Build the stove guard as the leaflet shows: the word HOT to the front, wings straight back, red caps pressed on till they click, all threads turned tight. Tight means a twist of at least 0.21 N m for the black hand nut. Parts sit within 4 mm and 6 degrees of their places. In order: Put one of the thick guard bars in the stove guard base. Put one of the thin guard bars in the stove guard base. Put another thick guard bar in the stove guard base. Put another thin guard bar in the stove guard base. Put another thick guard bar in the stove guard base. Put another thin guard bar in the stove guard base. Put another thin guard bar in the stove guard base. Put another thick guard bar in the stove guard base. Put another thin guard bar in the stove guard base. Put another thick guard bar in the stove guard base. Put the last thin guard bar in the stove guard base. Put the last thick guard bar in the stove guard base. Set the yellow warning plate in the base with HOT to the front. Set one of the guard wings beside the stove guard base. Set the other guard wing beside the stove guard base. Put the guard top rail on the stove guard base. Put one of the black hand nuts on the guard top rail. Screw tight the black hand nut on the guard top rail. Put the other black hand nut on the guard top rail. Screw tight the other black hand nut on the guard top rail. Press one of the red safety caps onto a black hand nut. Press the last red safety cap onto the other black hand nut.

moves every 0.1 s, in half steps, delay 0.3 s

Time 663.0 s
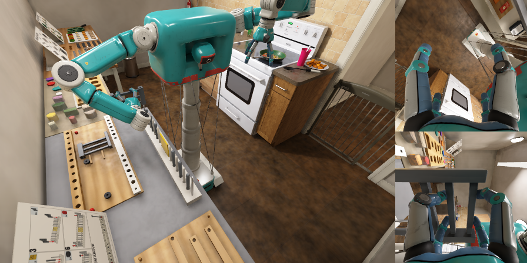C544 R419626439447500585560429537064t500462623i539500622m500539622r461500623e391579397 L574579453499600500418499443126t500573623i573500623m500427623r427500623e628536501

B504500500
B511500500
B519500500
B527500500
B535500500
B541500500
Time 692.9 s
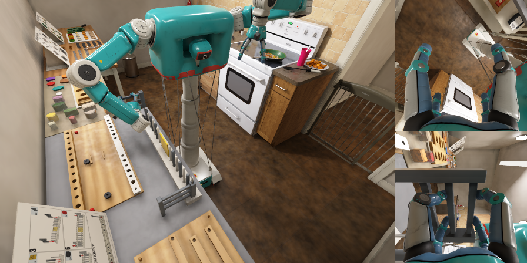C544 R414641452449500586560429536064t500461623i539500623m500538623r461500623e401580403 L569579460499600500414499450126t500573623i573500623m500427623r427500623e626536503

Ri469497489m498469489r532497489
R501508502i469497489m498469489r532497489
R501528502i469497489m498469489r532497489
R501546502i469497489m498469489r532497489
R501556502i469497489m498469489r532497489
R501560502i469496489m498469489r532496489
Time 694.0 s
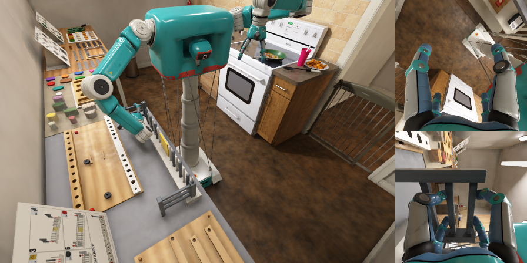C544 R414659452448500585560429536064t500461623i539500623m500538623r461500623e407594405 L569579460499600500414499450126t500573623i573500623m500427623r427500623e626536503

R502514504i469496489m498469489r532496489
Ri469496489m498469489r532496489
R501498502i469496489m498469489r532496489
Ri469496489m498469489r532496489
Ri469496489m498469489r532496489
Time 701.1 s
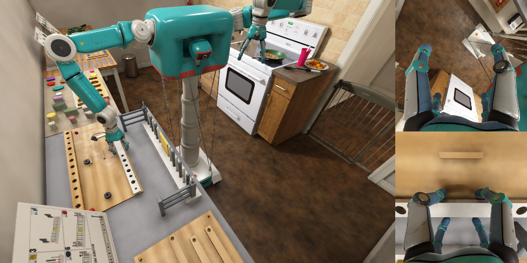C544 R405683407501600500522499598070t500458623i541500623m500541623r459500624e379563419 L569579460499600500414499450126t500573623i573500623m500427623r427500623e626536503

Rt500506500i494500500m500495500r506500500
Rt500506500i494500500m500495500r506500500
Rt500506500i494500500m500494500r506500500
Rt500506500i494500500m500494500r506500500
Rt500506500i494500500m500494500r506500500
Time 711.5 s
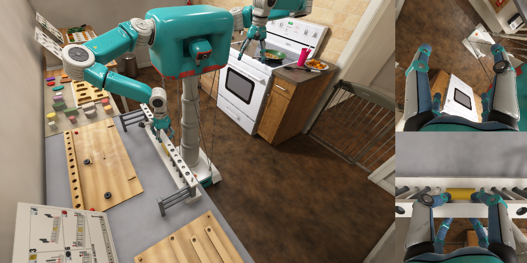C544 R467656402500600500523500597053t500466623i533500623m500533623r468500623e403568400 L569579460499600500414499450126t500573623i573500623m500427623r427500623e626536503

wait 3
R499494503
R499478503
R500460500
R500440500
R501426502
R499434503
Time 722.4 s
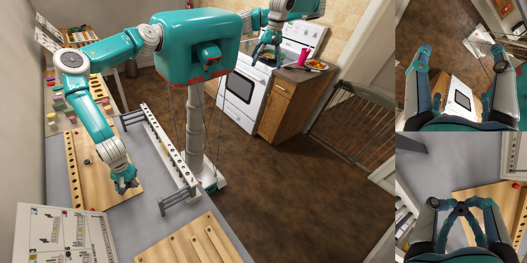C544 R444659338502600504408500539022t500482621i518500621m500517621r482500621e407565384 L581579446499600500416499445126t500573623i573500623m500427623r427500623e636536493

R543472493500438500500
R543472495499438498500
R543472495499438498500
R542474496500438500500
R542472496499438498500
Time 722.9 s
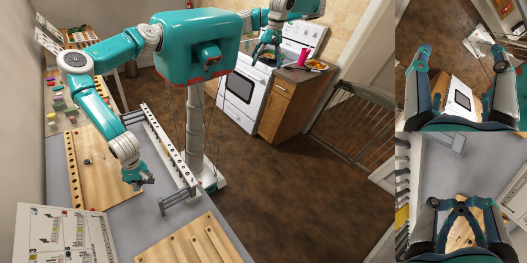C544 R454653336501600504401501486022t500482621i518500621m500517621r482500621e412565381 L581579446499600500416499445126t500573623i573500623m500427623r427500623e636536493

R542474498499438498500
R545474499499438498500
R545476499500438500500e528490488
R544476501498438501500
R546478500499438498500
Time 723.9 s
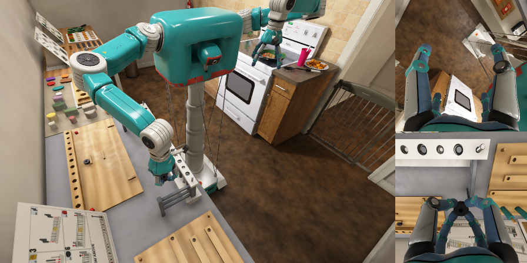C544 R479640334499600502477502403022t500482621i518500621m500517621r482500621e426563375 L581579446499600500416499445126t500573623i573500623m500427623r427500623e636536493

R554494510497438499500
R555498512499438498500
R553502513500442500500
R539514510500460500500
R522522506499478498500
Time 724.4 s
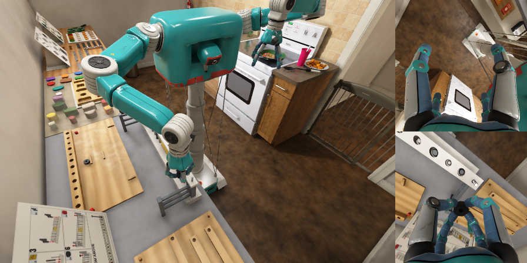C544 R495637336500600500541500409022t500482621i518500621m500517621r482500621e435565372 L581579446499600500416499445126t500573623i573500623m500427623r427500623e636536493

R508516503499490498500
hold
R499498503500500500500
R499496503
hold
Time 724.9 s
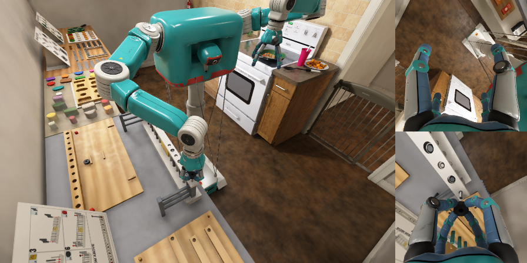C544 R504641338501600500568499427022t500482621i518500621m500517621r482500621e442568371 L581579446499600500416499445126t500573623i573500623m500427623r427500623e636536493

R498496501
hold
hold
hold
hold
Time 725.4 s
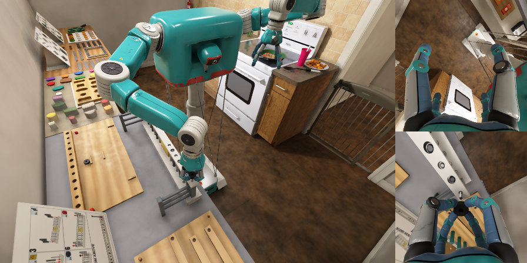C544 R504641338501600500569499427022t500482621i518500621m500517621r482500621e442568371 L581579446499600500416499445126t500573623i573500623m500427623r427500623e636536493

R499500503
R499502507
R499504509
R499506509
R499506509
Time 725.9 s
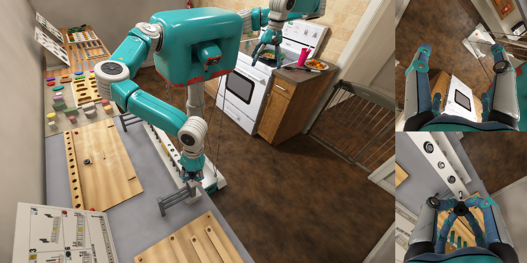C544 R504642338501600500568499427022t500482621i518500621m500517621r482500621e442568371 L581579446499600500416499445126t500573623i573500623m500427623r427500623e636536493

R499506509501500502500
R500506504
R499506503
R499508503
R499508503
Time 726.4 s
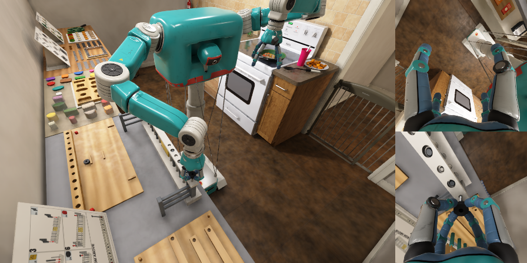C544 R504644340500600500568500427022t500482621i518500621m500517621r482500621e442569371 L581579446499600500416499445126t500573623i573500623m500427623r427500623e636536493

R499508503
R501508502
R500508500
R498506501
R499506503
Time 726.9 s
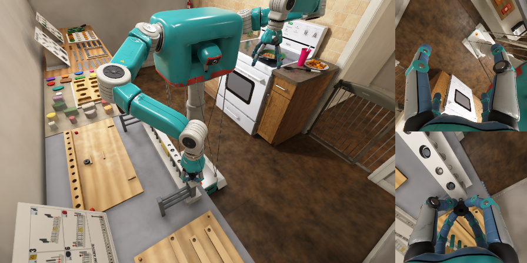C544 R504646340500600500568500427022t500482621i518500621m500517621r482500621e442571372 L581579446499600500416499445126t500573623i573500623m500427623r427500623e636536493

R499508503
R498508501
R498508501
R499506503
R499506503t500509496i483500491m500484491
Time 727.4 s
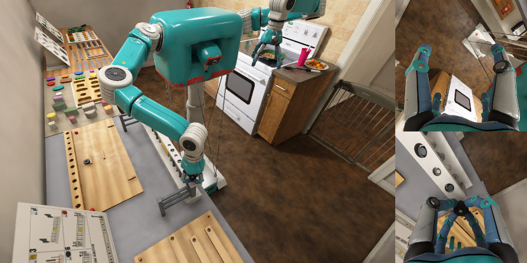C544 R504650340500600500568500427022t500482621i518500621m500517621r482500621e443572372 L581579446499600500416499445126t500573623i573500623m500427623r427500623e636536493

R499506503
R499506503
hold
R500498500
R498498501
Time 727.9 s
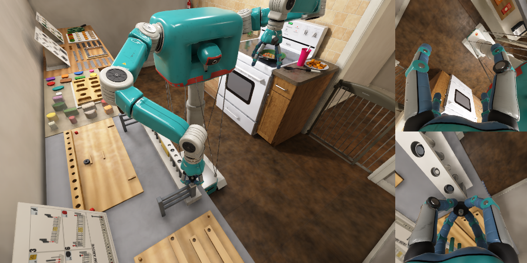C544 R504651340500600500568500427022t500482621i518500621m500517620r482500621e443573372 L581579446499600500416499445126t500573623i573500623m500427623r427500623e636535493

hold
hold
hold
hold
R499498503500544500500
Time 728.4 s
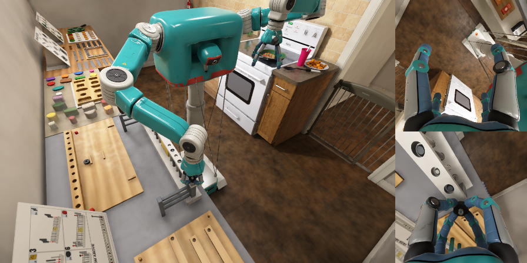C544 R504651340500600500568500427022t500482621i518500621m500517620r483500621e443573372 L581579446499600500416499445126t500573623i573500623m500427623r427500623e636536493

R499498503497588499500
R499500503497604499500
R499498503499606498500
R499498503499606498500
R499500503500606500500
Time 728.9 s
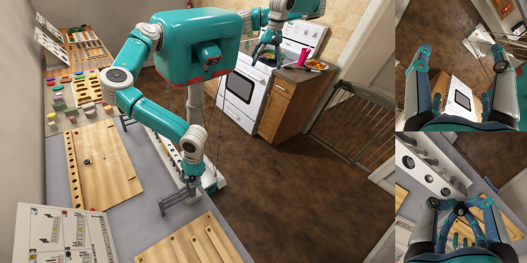C544 R504651340500600500550500413022t500482621i517500621m500517620r482500621e443573372 L581579446499600500416499445126t500573623i573500623m500427623r427500623e636536493

R499498503498606501500
R499498503497606499500
R499498503497606499500
R501498502499606498500
R501498502499606498500
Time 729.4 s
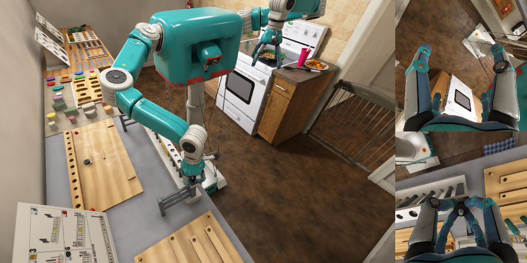C544 R504651340500600500446500416022t500482621i518500621m500517620r483500621e443574372 L581579446499600500416499445126t500573623i573500623m500427623r427500623e636536493

R501498502497604499500
R501498502498604501500
R501498502500606500500
R501498502499606498500e500498500
R501498502497606499500
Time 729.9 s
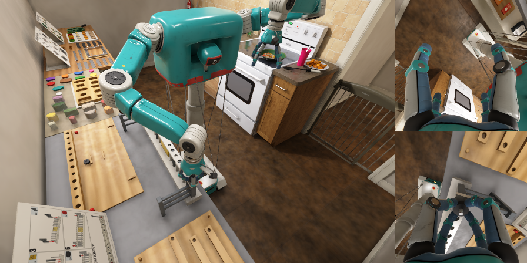C544 R504651340500600500400500501022t500482621i518500621m500517620r483500621e443575372 L581579446499600500416499445126t500573623i573500623m500427623r427500623e636536493

R501498502497606499500
R501498502499606498500
R500498500500606500500
R500498500500606500500
R499498503497606499500
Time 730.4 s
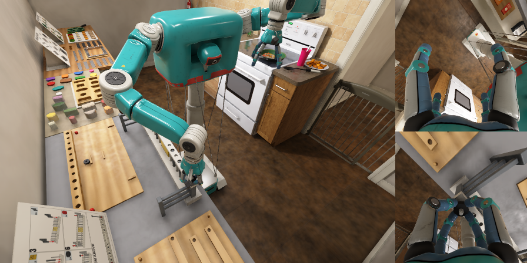C544 R504651340500600499447501585022t500482621i518500621m500517620r483500621e442576372 L581579446499600500416499445126t500573623i573500623m500427623r427500623e636535493

R499498503497606499500
R498498501500606500500
R498498501500606500500
R499498503499606498500
R499498503499606498500
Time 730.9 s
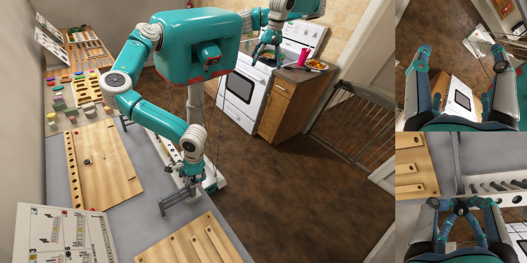C544 R504651340500600499543501590022t500482621i518500621m500517620r483500621e442577373 L581579446499600500416499445126t500573623i573500623m500427623r427500623e636535493

R499498503499606498500
R499498503498600501500
R499498503500562500500
hold
hold
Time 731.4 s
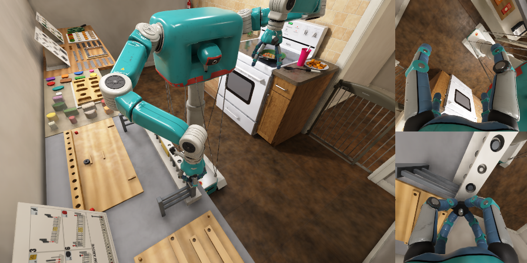C544 R504651340500600500599500512022t500482621i518500621m500517620r483500621e442579373 L581579446499600500416499445126t500573623i573500623m500427623r427500623e636535493

hold
R499498503498496501500t500505498i491500496m500492497r509500496
R499498503500484500500t500501500i499500500m500499500r501500500
R499498503500444500500t500498500i501500500m500501500r499500500
R498498501500404500500t500498500i502500500m500502500r498500500
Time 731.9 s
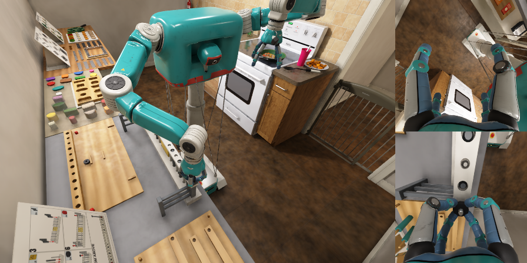C544 R504651340500600500599500485022t500482621i518500621m500517620r482500621e442579373 L581579446499600500416499445126t500573623i573500623m500427623r427500623e636535493

R498496501501386502500
R500496500501384502500
R500496500502382499500
R499496503502382499500
R498496501500384500500
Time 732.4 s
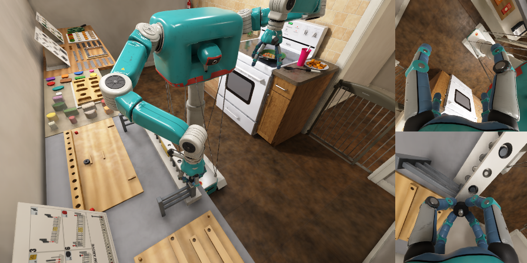C544 R504651340500600500589500546027t500480622i520500621m500520621r480500621e442579373 L581579446499600500416499445126t500573623i573500623m500427623r427500623e636535493

R498496501501382502500t500499500i501500500m500501500r499500500
R499496503501382502500
R501498502500382500500t500498501i502500501m500502501r499500501
R500498500500384500500t500498501i503500501m500503501r498500501
R498496501501382502500t500497501i503500501m500503501r497500501
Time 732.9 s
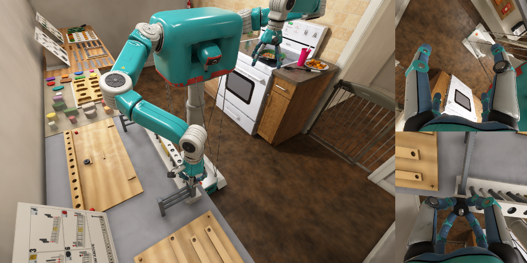C544 R504651340500600500498500600027t500479622i520500621m500520621r479500621e442577373 L581579446499600500416499445126t500573623i573500623m500427623r427500623e636535493

R499496503503382501500i503500501m500503501
R499498503503382501500m500502501r498500501
R498498501500382500500
R498496501500382500500m500501501r499500501
R499496503501384502500
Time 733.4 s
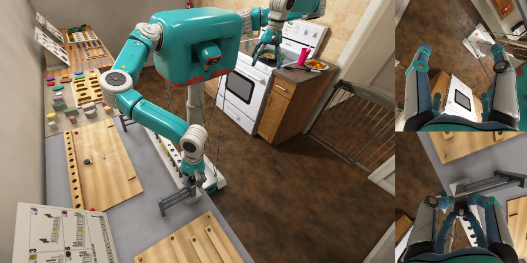C544 R504651340500600500415500553033t500476623i523500622m500523622r477500622e443576372 L581579446499600500416499445126t500573623i573500623m500427623r427500623e636535493

R499498503503384501500
R501498502503382501500t500499500
R500496500500382500500
R499496503500384500500
R498496501501384502500
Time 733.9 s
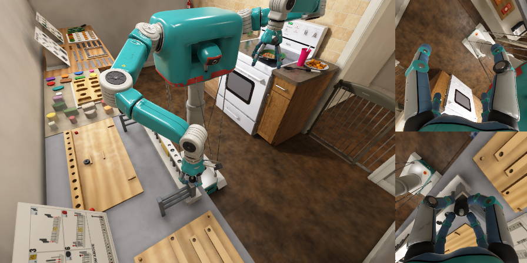C544 R504651340500600500415499447036t500476623i524500623m500525623r475500623e443575372 L581579446499600500416499445126t500573623i573500623m500427623r427500623e636535493

R498498501503382501500
R501498502503382501500
R499498503501384502500
R499496503501390502500
R498496501500432500500
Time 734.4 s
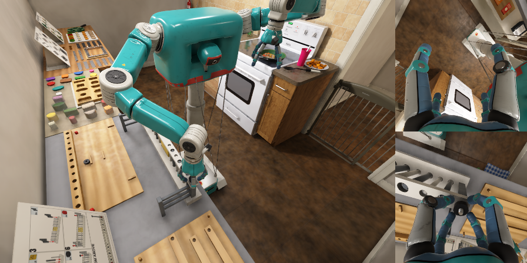C544 R504651340500600500521500402037t500475623i524500623m500525623r475500623e443574372 L581579446499600500416499445126t500573623i573500623m500427623r427500623e636535493

R498498501500476500500
R499498503
hold
hold
hold
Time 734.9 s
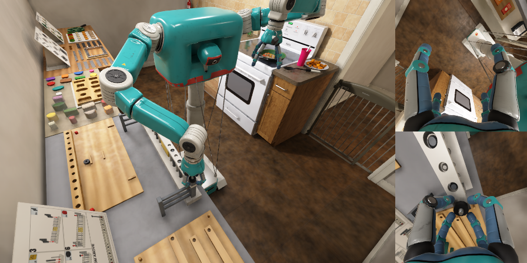C544 R504651340500600500582500443037t500475623i524500623m500525623r475500623e443574372 L581579446499600500416499445126t500573623i573500623m500427623r427500623e636535493

hold
hold
hold
R499496503500502500500t500508501i496500501m500495500r506500500
R499496503500506500500t500510501
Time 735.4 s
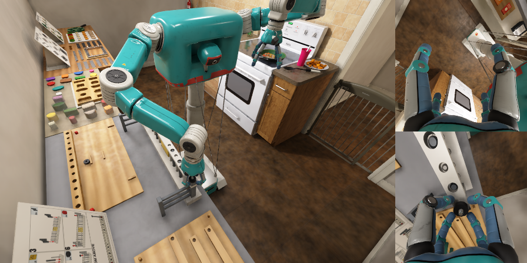C544 R504651340500600500582500443037t500475623i524500623m500525623r475500623e443574372 L581579446499600500416499445126t500573623i573500623m500427623r427500623e636535493

R499498503500510500500t500505500i496500500m500495500r506500500
R498498501500520500500t500504500i494500500m500494500r506500500
R498498501499554498500t500504498i496500498m500497498r504500498e500496500
R499498503499590498500t500509497i491500496m500492496r509500496
R499496503497604499500t500511495i489500494m500488494r512500494
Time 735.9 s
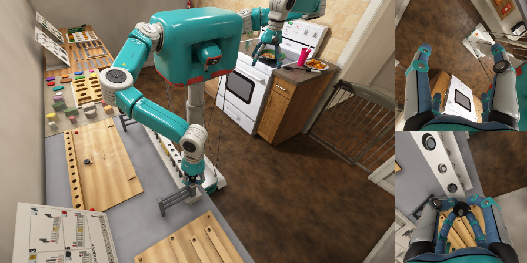C544 R504651340500600500580500440026t500482624i522500624m500521623r479500624e443574372 L581579446499600500416499445126t500573623i573500623m500427623r427500623e636535493

R501496502497608499500t500509496i490500496m500489495r510500495
R501496502499608498500i491500496
R499496503499608498500i492500497m500490496
R499496503499608498500t500508496r509500496
R498496501497608499500
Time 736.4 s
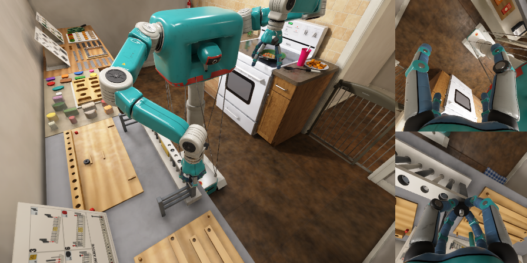C544 R504651340500600499513500401021t500484623i518500622m500519623r483500623e443574372 L581579446499600500416499445126t500573623i573500623m500427623r427500623e636535493

R498496501498608501500
R498496501500608500500
R498496501499610498500
R497496503497608499500e497498499
R497496503497608499500
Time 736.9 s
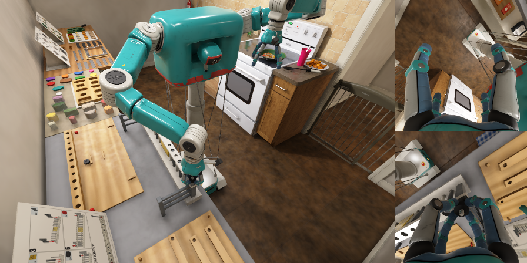C544 R504651340500600500422500437021t500484623i518500623m500519623r483500623e443575372 L581579446499600500416499445126t500573623i573500623m500427623r427500623e636535493

R497496503498610501500t500509496i491500496
R497496503500610500500t500510495i489500495m500489495r511500495
R497496503499608498500t500511494i488500494m500487494r512500494
R497496503497608499500i487500493
R498494505500610500500t500512494r513500493
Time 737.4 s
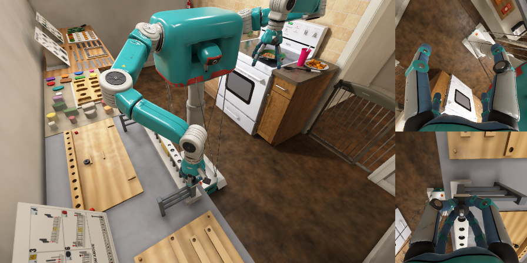C544 R504651340500600500406500534021t500483623i518500623m500518623r483500623e443575372 L581579446499600500416499445126t500573623i573500623m500427623r427500623e636535493

R498494505500608500500i487500494m501486493r514500493
R498494505500608500500t500513493i486500493m501485492r515500492
R498494505497608499500
R498494505497608499500e499496498
R500494504499608498500
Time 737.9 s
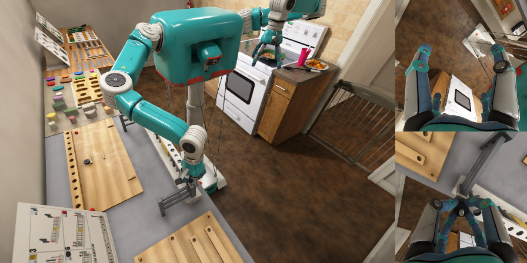C544 R504651340500600500481500598021t500484623i517500622m500518622r483500622e442577373 L581579446499600500416499445126t500573623i573500623m500427623r427500623e636535493

R500494504500608500500t500514493i485500493r516500492
R500494504500608500500m501484492
R500494504499610498500
R500494504499610498500
R500494504499600498500t500512494i488500494m501486493r514500493
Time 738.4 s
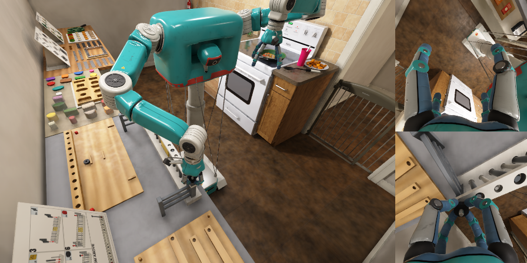C544 R504652340500600500574500567021t500484623i517500622m500518622r483500622e442577373 L581579446499600500416499445126t500573623i573500623m500427623r427500623e636536493

R500494504498562501500t500513493i486500493m501485492r515500492
R500494504500522500500
hold
hold
R502492504500494500500t500507497i493500497m500492497r508500497
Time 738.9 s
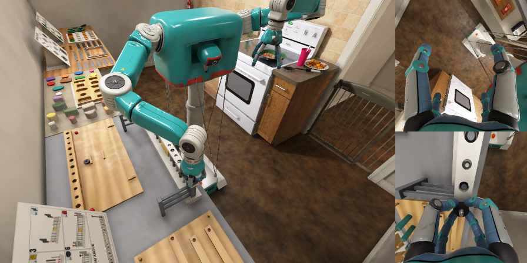C544 R504652340500600500599500485021t500484623i517500622m500518622r483500622e442579373 L581579446499600500416499445126t500573623i573500623m500427623r427500623e636536493

R502490504500482500500t500499500i499500500m500499500r501500500
R502490504500446500500t500498500i501500500m500501500r499500500
R500492504500410500500t500498500i503500500m500503500r498500500
R499496503500394500500t500497499i504500499m500504499r497500499
R498498501501390502500t500494499i506500500m500506500r495500499
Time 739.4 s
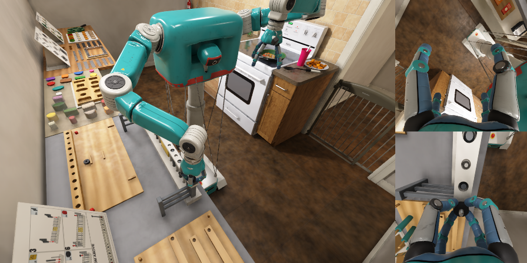C544 R504651340500600500599500486021t500483623i517500622m500518623r482500623e442579373 L581579446499600500416499445126t500573623i573500623m500427623r427500623e636536493

R498498501501390502500t500494499r495500499
R498498501501390502500t500496500m500503501r497500500
R498496501500390500500
R498496501502392499500
R499496503503390501500t500501500
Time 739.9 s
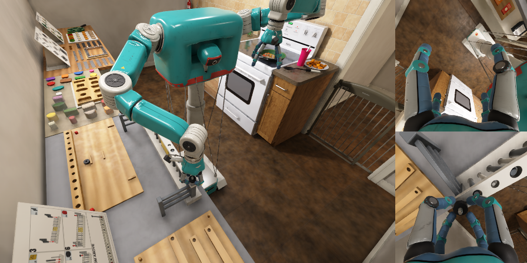C544 R504651340500600500567500574035t500476623i523500622m500524623r476500623e442577373 L581579446499600500416499445126t500573623i573500623m500427623r427500623e636536493

R501498502501392502500
R501498502500390500500
R499498503500390500500
R496496502501392502500
R498496501501392502500
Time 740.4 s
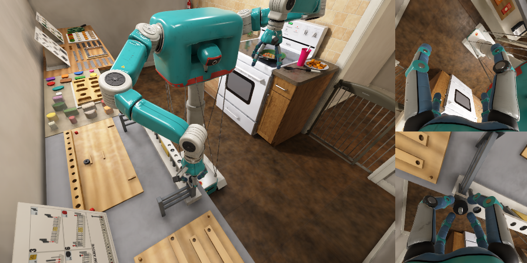C544 R504651340500600500470500596037t500475623i524500623m500525623r475500623e442576372 L581579446499600500416499445126t500573623i573500623m500427623r427500623e636536493

R501498502503390501500i501500501
R501498502502390499500
R498496501500390500500
R496496502501390502500
R499496503501390502500
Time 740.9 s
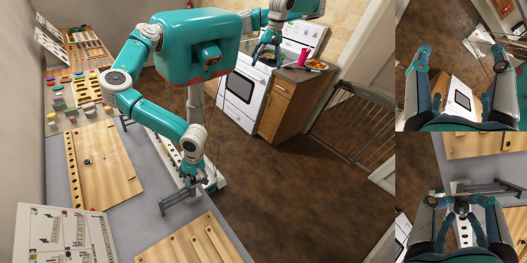C544 R504651340500600500403500523037t500475623i525500623m500525623r475500623e443575372 L581579446499600500416499445126t500573623i573500623m500427623r427500623e636536493

R501496502502392499500
R500498500502390499500
R498498501501390502500
R499496503501390502500
R499496503501390502500
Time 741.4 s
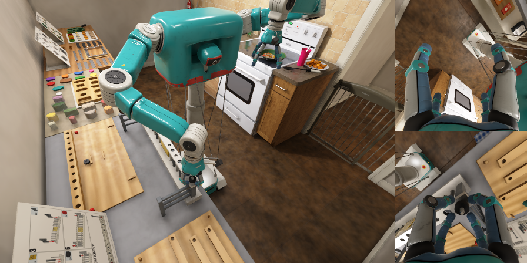C544 R504651340500600500431500428037t500475623i526500624m500525623r475500623e443574372 L581579446499600500416499445126t500573623i573500623m500427623r427500623e636536493

R498498501502390499500
R498498501502392499500
R498498501501392502500
R499496503501398502500
R501496502500436500500
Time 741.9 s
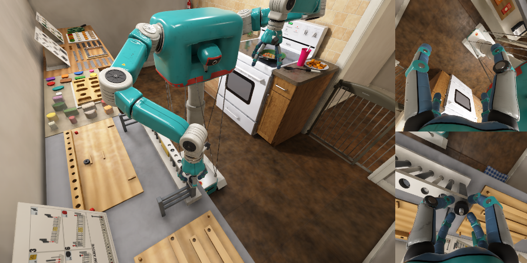C544 R504651340500600500528500404037t500475623i526500624m500525623r475500623e443574372 L581579446499600500416499445126t500573623i573500623m500427623r427500623e636536493

hold
hold
hold
R499498503500502500500t500507501i494500500m500495500r507500501
R499498503500504500500t500509501r510500501
